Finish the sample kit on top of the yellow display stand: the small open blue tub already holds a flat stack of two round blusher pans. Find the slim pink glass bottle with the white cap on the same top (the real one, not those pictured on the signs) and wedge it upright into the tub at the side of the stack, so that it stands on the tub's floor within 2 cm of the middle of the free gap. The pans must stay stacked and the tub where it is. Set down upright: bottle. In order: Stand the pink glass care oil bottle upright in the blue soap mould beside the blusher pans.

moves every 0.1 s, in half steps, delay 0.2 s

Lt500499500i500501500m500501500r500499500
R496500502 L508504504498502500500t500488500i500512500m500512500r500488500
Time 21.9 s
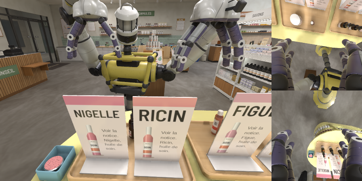C522 R450520418500600500600500510202t529383735i529616735m471616735r471384735e387463514 L570527379500600500401500490202t529617735i529383734m471383734r471617734e634477471

R492500504 L520510510494504500500i500512500m500512500r500488500
R484500510 L540516519488506500500t500490500i500511500m500511500r500489500
R478498515 L555520527482508500500t500494500i500511500m500511500r500489500
R467498521e462498517 L571526530476510499500t500495500i500511500m500511500r500489500
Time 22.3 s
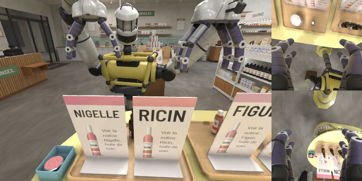C522 R448521419500600500600500510202t529383735i529616735m471616735r471384735e385463515 L574529380501600496400500493183t529605735i529396735m471396735r471604735e640479475

R457498525e444504511 L583532530470514499500t500494500i500511500m500511500r500489500
R447500529e436506514 L587534524468516501500t500493500i500511500m500511500r500489500
R443500531e439504523 L584532516468516501500t500492500i500511500m500511500r500489500
R439498533e445500531 L576530506470514501500t500492500i500511500m500511500r500489500
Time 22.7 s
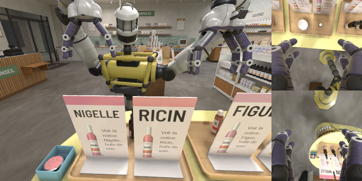C522 R440521424500600499600500510202t529383735i529616735m471616735r471384735e374463519 L591536385499597474400500502161t529596735i529410735m471410735r471590735e665494490

R433498534e447500535 L566528500470514501500t500491500i500511500m500511500r500489500
R429498536e447500537 L558526493472514501500t500491500i500511500m500511500r500488500
R435500534 L546522489474512501500t500491500i500512500m500512500r500488500
R437498532e439514521 L538520483476512501500t500491500i500512500m500512500r500488500
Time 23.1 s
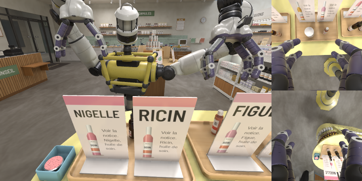C522 R425521432501600499600499510202t529383735i529616735m471616735r471384735e361463527 L606542383491586450401499515132t529583735i529425735m471425735r471574735e685523496

R439500533e436524510 L531520479478510501500t500491500i500512500m500512500r500488500
R439500531e444520515 L523520477480510504500t500490500i500512500m500512500r500488500
R443500531 L517520474480508504500t500490500i500512500m500512500r500488500
R443498533 L509518472478508503500t500489500i500511500m500511500r500490500
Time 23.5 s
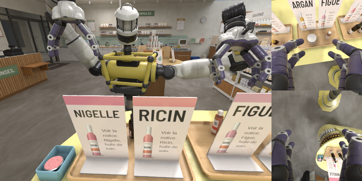C522 R412521439501600499599499510202t529383735i529616735m471616735r471384735e347466533 L611545378483576437403499525105t529571735i529440735m471440735r471559735e694553491

R441500533 L499518468478510503500t500489500i500505500m500505500r500495500
R435502532 L487520460476512505500t500488500i500504500m500504500r500496500
R433500534 L475524451474512507500t500494500i500501500m500501500r500499500
R433500536e459516539 L453528445472512509500t500495499i500511498m500511498r500489498
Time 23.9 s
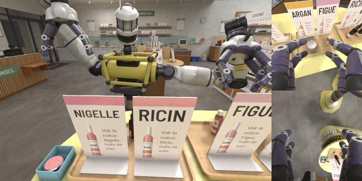C522 R401521446501600499600500510202t529383735i529616735m471616735r471384735e337469540 L610547372475564427405499533085t529558735i529448735m471448735r471552735e691584480

R435498536e463514539 L433526442472512509500t500495500i500501500m500501500r500499500
R441498533e467514533 L423522448476510507500t500492498i500509498m500509498r500491498
R445500529e469514527 L425518456480508508500t500497500i500496501m500496501r500505501
R455502525 L437512466486508508500
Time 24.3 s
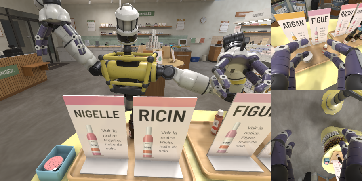C522 R388520453501600499599499510202t529383735i529616735m471616735r471384735e328473549 L596552360464547420409500541072t529551734i529453734m471453734r471547734e685604473

R465500521e474518511 L447510475488506508500i500494501m500494501r500506501
R476498513e476520497 L460508483492504506500
R482500508e480520490 L472510487494504504500
R492500504e490512490 L486506492
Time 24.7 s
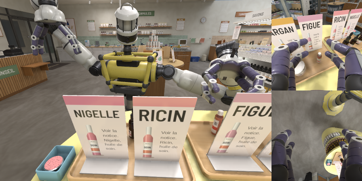C522 R380520458501600499600500510202t529383735i529616735m471616735r471384735e321478553 L584553355459538417410500545075t529550734i529450735m471450735r471551735e683608471

hold
R500500500
hold
L500500500
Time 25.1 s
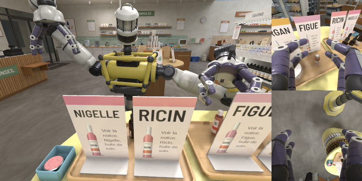C522 R378520458500600500600500510202t529383735i529616735m471616735r471384735e320479552 L582554354458537417411500546076t529550734i529449735m471449735r471551735e682610470

hold
L500502500t500492500i500508500m500508500r500492500
L498510498t500488500i500512500m500512500r500488500
L494518496t500488500i500512500m500512500r500488500
L494526496t500488500i500512500m500512500r500488500
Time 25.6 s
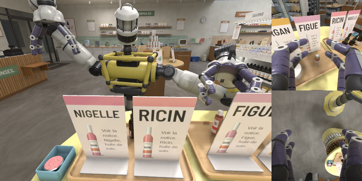C522 R378520458500600500600500510202t529383735i529616735m471616735r471384735e320479551 L582554354457537417411500546068t529546734i529453735m471453735r471547735e682610470

L496530496t500488500i500512500m500512500r500488500
L498528498t500488500i500512500m500512500r500488500
L500522500t500488500i500512500m500512500r500488500
L500512500t500488500i500512500m500512500r500488500
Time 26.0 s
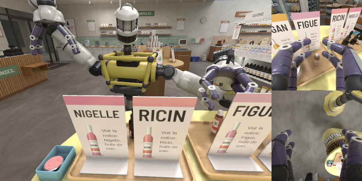C522 R378521458500600500600500510202t529383735i529616735m471616735r471384735e320479551 L581559353457537417411500546036t529530734i529468735m471468735r471532735e680616471

L500508500t500499500i500503499m500503499r500497499
Lt500493497i500512496m500512496r500489496
Lt500499500i500501500m500501500r500499500
Lt500492498i500511497m500511497r500489497
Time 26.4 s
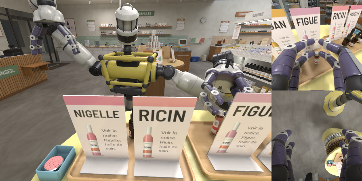C522 R378520458500600500600500510202t529383735i529616735m471616735r471384735e320479551 L581562353457537417411500546015t529520734i529479734m471479734r471521734e679618471

Lt500487496i500517493m500521492r500479492
Lt500483492i500524488m500527487r500472487
Lt500489495i500516493m500524490r500476490
Lt500497498i500507497m500515494r500485494
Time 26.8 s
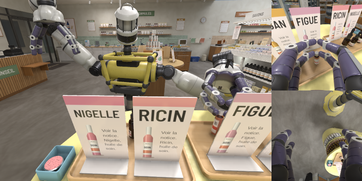C522 R378521458500600500600500510202t529383735i529616735m471616735r471384735e320479551 L581562353457537417411500546000t529511732i529490731m471482734r471518734e680618471

L500496500t500503501i500498501m500507498r500493498
L500486500t500507502i500492503m500501500r500499500
L498472502m500502499
L490456506t500499499i500501499m500509496r500491496
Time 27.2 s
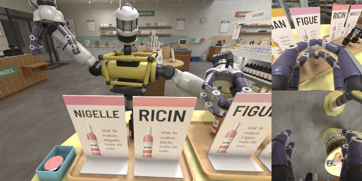C522 R378521458500600500600500510202t529383735i529616735m471616735r471384735e320479551 L581561353457537417411500546000t529513732i529489731m471482734r471518734e680617471

L484444508t500488495i500516493m500521491r500480491
L480442510t500482492i500525488m500529486r500471487
L480444510t500487494i500519491m500528487r500473488e516424496
L478448509t500494497i500510495m500520491r500481492e520412510
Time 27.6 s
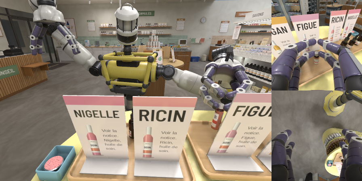C522 R378520458500600500600500510202t529383735i529616735m471616735r471384735e320479551 L578552354458537417411500545000t529511731i529490730m471482734r471517733e684601470

L480454508t500500499i500501499m500512495r500489496e516428510
L484462506t500506502i500493503m500504499r500497500e498466490
L484470504t500507502i500491503m500502499r500499500e481506464
L484472500e473518451
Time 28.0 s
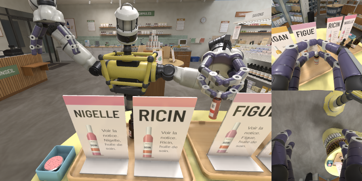C522 R378520459500600500600500510202t529383735i529616735m471616735r471384735e320479551 L574541356459538417411500545000t529513731i529489731m471482734r471518734e687586471

L482472502t500494497i500508496m500514494r500486494e467514445
L484472502500498500500t500484494i500522491m500525489r500475489e465516441
L484472502t500482493i500525489m500529487r500471487e463514441
L478468503t500488495i500517492m500528487r500473487e459500439
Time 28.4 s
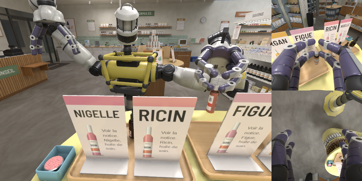C522 R378520458500600500600500510202t529383735i529616735m471616735r471384735e320479551 L571535357458537417411500545000t529511730i529490730m471482734r471517733e681589460

L470458503t500495498i500509496m500520492r500481492e456486435
L464450503t500501500i500501500m500512496r500489496e452478431
L460450503500498500500t500507502i500492503m500504499r500498499
L454448501498496500500t500508502i500490503m500502499r500499500
